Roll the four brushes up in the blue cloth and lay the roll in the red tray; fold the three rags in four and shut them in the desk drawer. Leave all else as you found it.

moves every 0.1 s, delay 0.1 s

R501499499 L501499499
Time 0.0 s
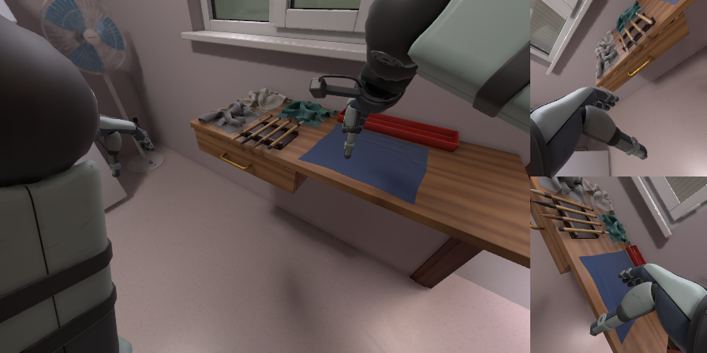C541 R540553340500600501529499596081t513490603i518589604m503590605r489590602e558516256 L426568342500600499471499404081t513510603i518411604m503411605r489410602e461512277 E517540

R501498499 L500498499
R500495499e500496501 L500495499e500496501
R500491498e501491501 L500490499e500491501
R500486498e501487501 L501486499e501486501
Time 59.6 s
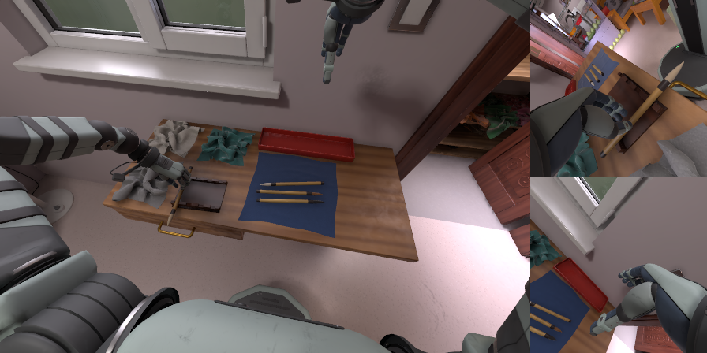C555 R527548347500600501517499598081t513490603i518589604m503590605r489590602e555511265 L429642338500600500401500517011t513473605i518449605m503448605r490448602e395548291 E510555

Lt500506500i500494500
hold
hold
hold
hold
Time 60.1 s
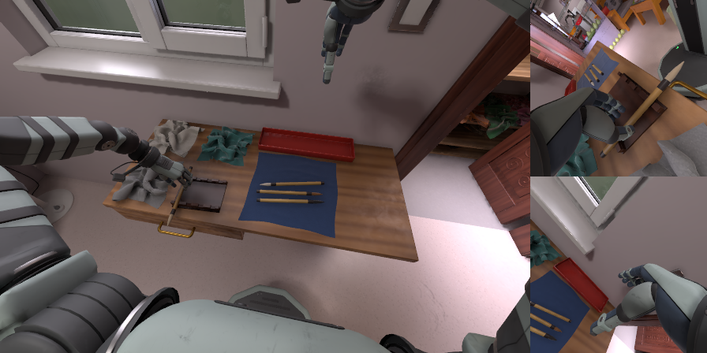C555 R527548347500600501517499598081t513490603i518589604m503590605r489590602e555511265 L429642338500600500401500517026t513480605i518441605m503442605r490442602e396548291 E510555

L500503498
L500506498
L500507499
L501507499
L501507498500501501500
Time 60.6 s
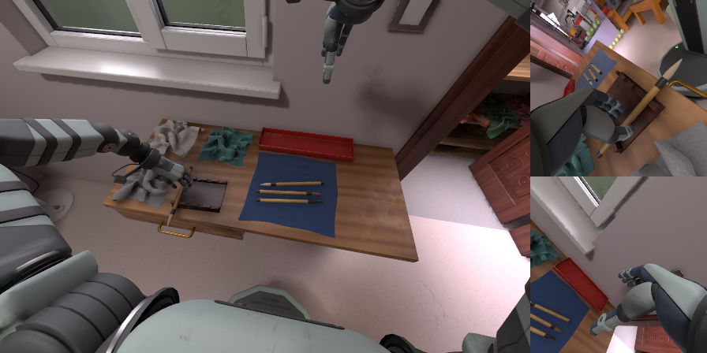C555 R527548347500600501517499598081t513490603i518589604m503590605r489590602e555511265 L429644338500600500401500517026t513480605i518441605m503441605r490441602e396549292 E510555

L501506499
L501504499
hold
hold
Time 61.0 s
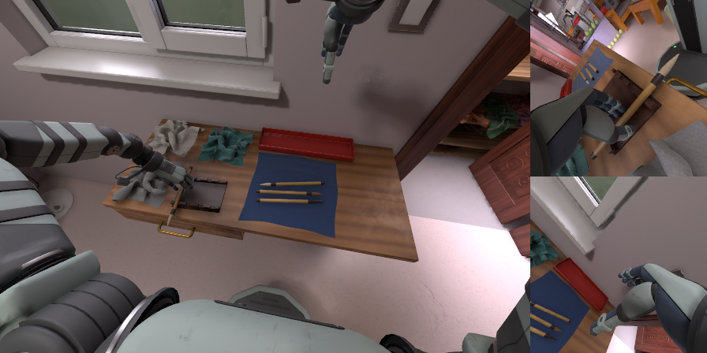C555 R527548347500600501517499598081t513490603i518589604m503590605r489590602e555511265 L429647338499600500402499518026t513480605i518441605m503441605r490441602e396550294 E510555

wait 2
Lt500497500i500502500m500501500r500502500
Lt500494500i500505500m500504500r500505500
Lt500494500i500505500r500505500
Lt500495500i500506500m500504500r500505500
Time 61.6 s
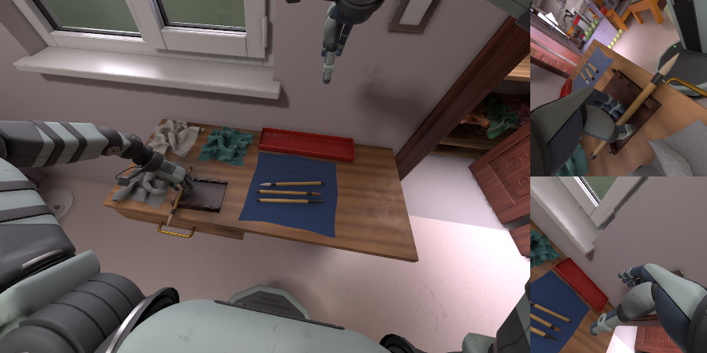C555 R527548347500600501517499598081t513490603i518589604m503590605r489590602e555511265 L429647338499600500402499518019t513476605i518445605m503444605r490445602e396550294 E510555

Lt500495500i500505500m500504500r500505500
Li500504500m500504500
Lt500499499m501500500
Lt501492497i500505498m500501499r500504500
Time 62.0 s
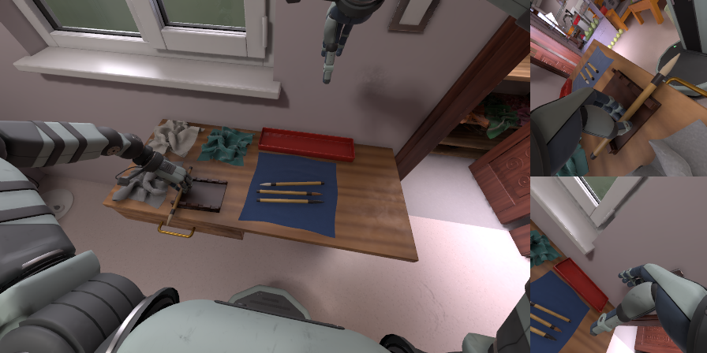C555 R527548347500600501517499598081t513490603i518589604m503590605r489590602e555511265 L429647338499600500402499518011t513472605i518449606m503448605r490450602e396550294 E510555

Lt501485495i500509497m500502499
Lt502482493i499511496m500504499r500503499
Li499511496m500503499r500505498
Lt501482493i499512495m500504499
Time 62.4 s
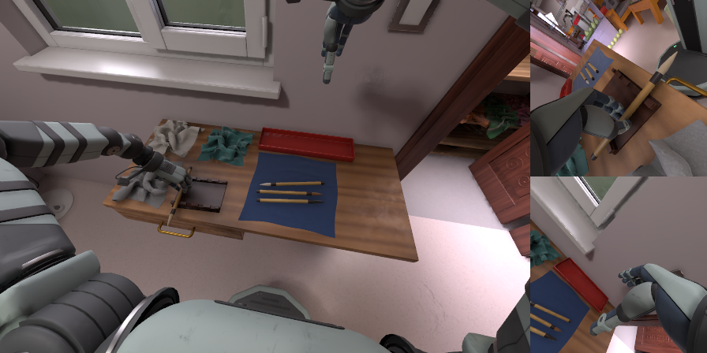C555 R527548347500600501517499598081t513490603i518589604m503590605r489590602e555511265 L429647338499600500402499518007t513469604i517450605m503450604r490451603e396550294 E510555

Lt501483493
L501498499
L501492499t501484494i500511496m500502499
L501486499t501485495i500510497
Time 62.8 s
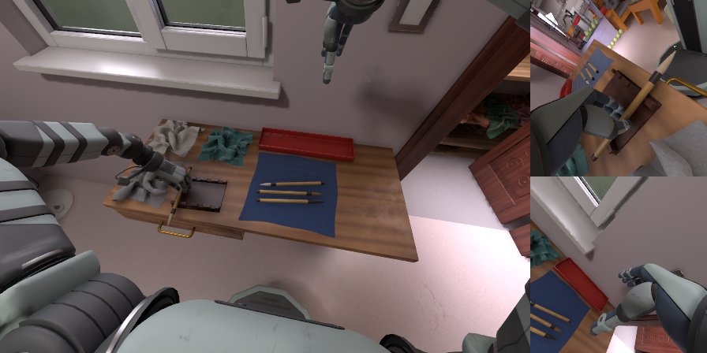C555 R527548347500600501517499598081t513490603i518589604m503590605r489590602e555511265 L429647338499600500402499518006t513469604i517451605m503450604r489452603e396550294 E510555

L501484499500499499500t501486495
L501485499t500487495i499510496m501501499r500503499
L500490499t500489496i499508497
Lt499490497i500507498m501500500
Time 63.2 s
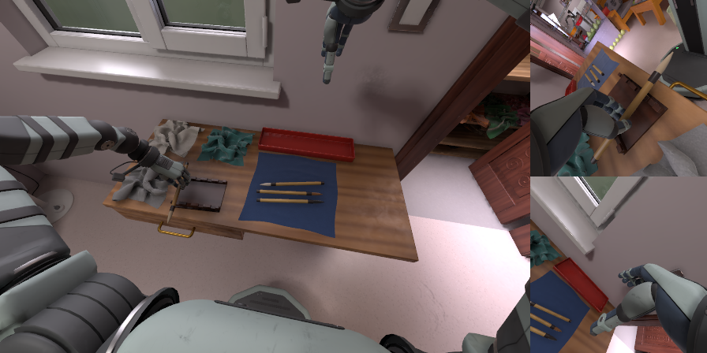C555 R527548347500600501517499598081t513490603i518589604m503590605r489590602e555511265 L429641338500600500401500517007t513470604i517450605m504450604r489453602e396547291 E510555

Lt499489496i500508497
Lt500487496i500510497m500501500
L503498498500499500500t500488496i500509497
L515490497500495500500r501503499
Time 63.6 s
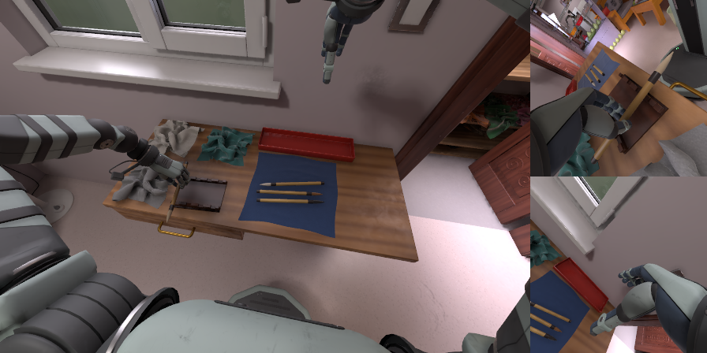C555 R527548347500600501517499598081t513490603i518589604m503590605r489590602e555511265 L429641338500600500401500517007t513470604i518450606m504450604r489453602e396547291 E510555

L528483497501490500500t499489496i499507497
L534480496501488500500t499491497m499500500
L534482496500487500500i500506498r500502499
L532488496500487500500t499490497i500507498e497500496
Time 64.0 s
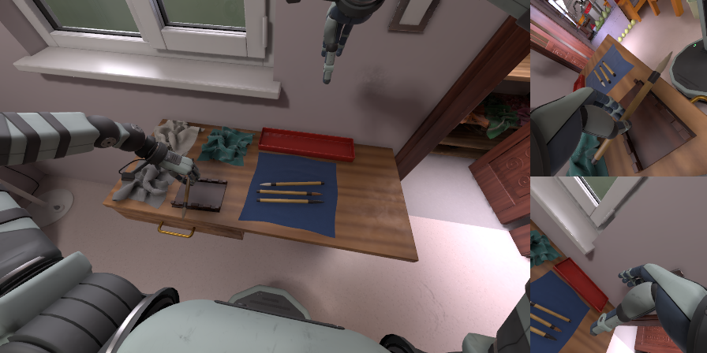C555 R527548347500600501517499598081t513490603i518589604m503590605r489590602e555511265 L440634337500600500400500503008t513470604i517450605m503450604r490453602e394544288 E510555

L531494495500486500500t499489496i500508497m500501499r500502499
L531498494500485500500
L531499494500485500500r501503499
L530499493500484500500t500488496i500508497
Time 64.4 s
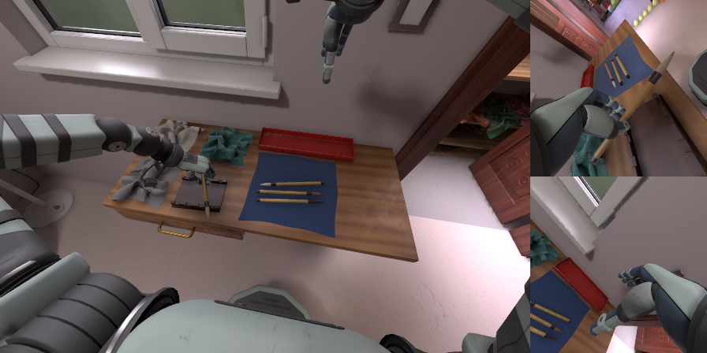C555 R527548347500600501517499598081t513490603i518589604m503590605r489590602e555511265 L451632336500600500401500484007t513470604i518451605m503450604r489453602e393544286 E510555

L530499493501484499500t500484494i499510496m500502499
L530500493501484499500t500483493i499511496
L529500494500485500500r500504498
L528501494500484500500t500483493
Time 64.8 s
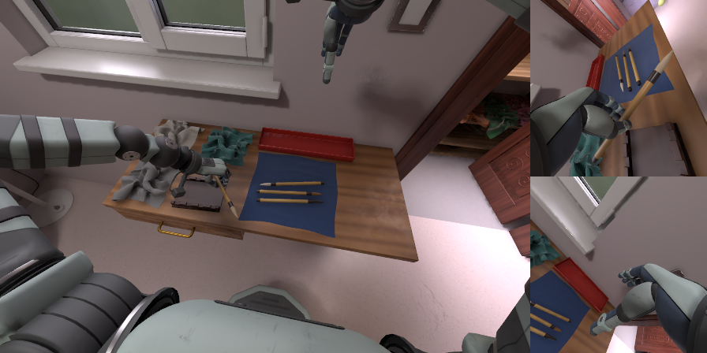C555 R527548347500600501517499598081t513490603i518589604m503590605r489590602e555511265 L464632333500600500408500462007t513470604i517451605m503450604r490453602e396543289 E510555

L528501494500484500500i500512496m501503500
L528501494500484500500t500484494
L528501494500484500500m500503499
L529501493501484500500t500486495i499511496m500502499
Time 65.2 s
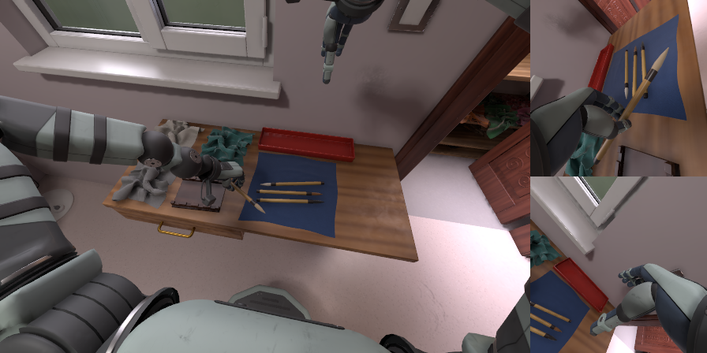C555 R527548347500600501517499598081t513490603i518589604m503590605r489590602e555511265 L477633331499600499421499439006t513469604i518451605m504451604r489453602e406539296 E510555

L528501493501484500500t499488496i499509497m500501499r501503499e540492518
L528501494500484499500t499489496i500508497r501502499
L528502494500484499500t499490497
L528503493500484500500t499491497i500507497m500501500
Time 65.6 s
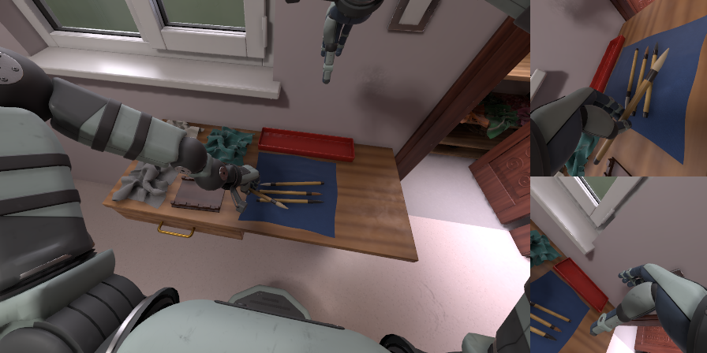C555 R527548347500600501517499598081t513490603i518589604m503590605r489590602e554511265 L489634329500600500438500422007t513470604i517451605m504450604r490453602e422535303 E510555

L529502493500484500500r500502499
L529503493500484500500i500506498m499500500
L528504493501484499500t499489497i500507498
L527509492501486499500t499488496m500501500
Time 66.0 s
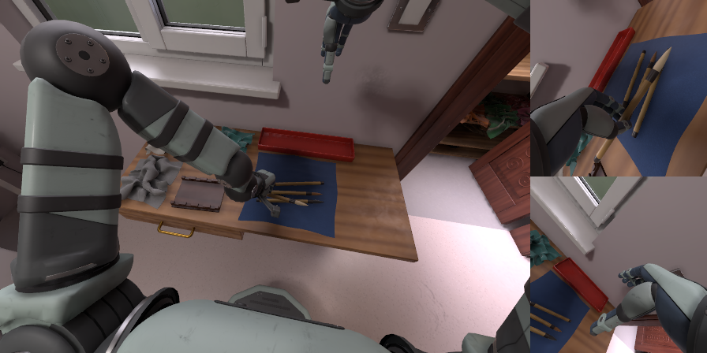C555 R527548347500600501517499598081t513490603i518589604m503590605r489590602e554511265 L499636326499600499455499411007t513470604i518451605m503450604r490453602e447531306 E510555

L527515492500488500500t499489496
L526521491500489500500t499491497
L524524491500490499500t499492497i499506498m500501499r500502499
L515516494500494499500t499493498i499505498m500500499
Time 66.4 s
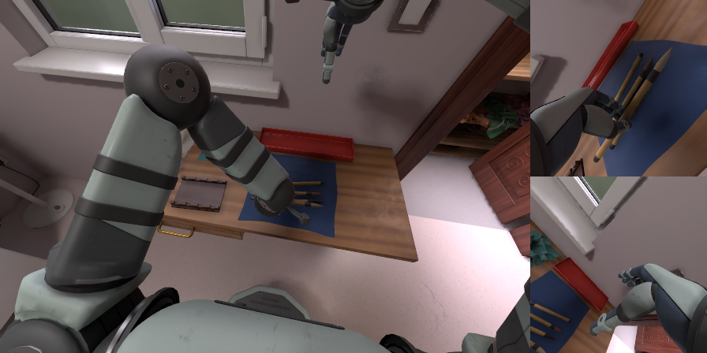C555 R527548347500600501517499598081t513490603i518589604m503590605r489590602e554511265 L510642323499600500472500404007t513470604i518451605m503450605r490452602e470536304 E510555

L505505497t499494498
L499500499t499492498i500506498r501501500
Lt500489496i500508497m500501500
Lt500486495i500509497m500502500r501502499
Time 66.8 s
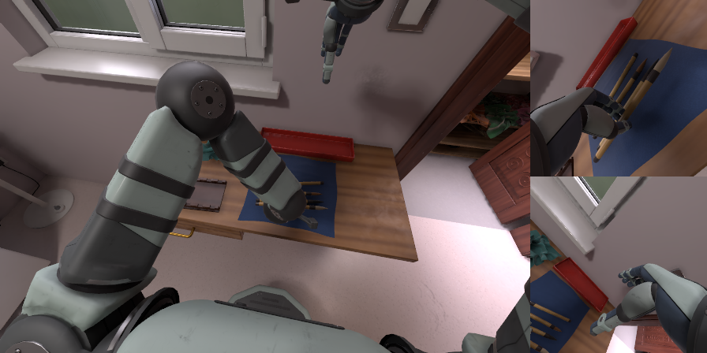C555 R527548347500600501517499598081t513490603i518589604m503590605r489590602e554511265 L514646322500600500477500403007t512470604i517451605m503450604r490452602e477540304 E510555

Lt500487495
hold
L499499499t500489496r500502499
L498499499i500508497r500501499
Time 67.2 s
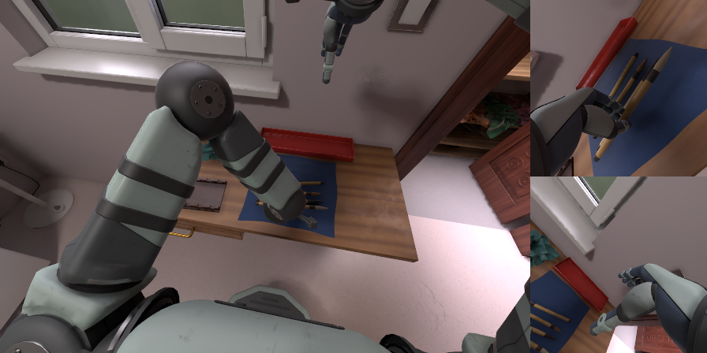C555 R527548347500600501517499598081t513490603i518589604m503590605r489590602e554511265 L514646322500600500477500403006t513470604i518451605m503450604r490452602e477540304 E510555

Lt499490497
Li499507498
Lr500501500
L500502499t500491497i499506498
